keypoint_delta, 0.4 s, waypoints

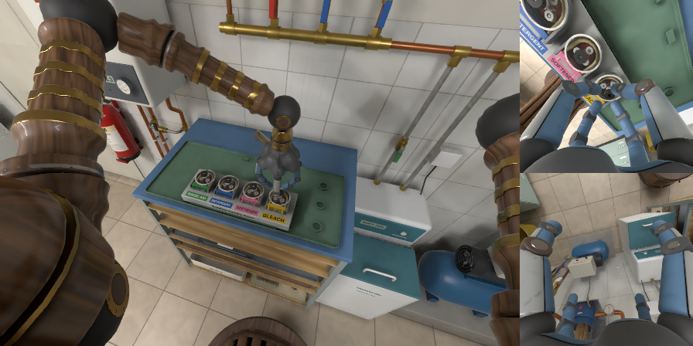R 820 452 153, 0 100 0, -25 0 97, 195, tips 0 -110 179, 109 0 179, 0 109 179, -109 0 179. L 57 583 461, 0 100 0, 12 0 99, 31, tips 0 25 179, 25 -1 179, 0 -25 179, -26 0 179. Base. Camera 711, 0 75 66, 100 0 0

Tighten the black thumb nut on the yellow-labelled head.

R500500500m500500500 L514503496475499491526499508i500500500m500500500r500500500 B500500500
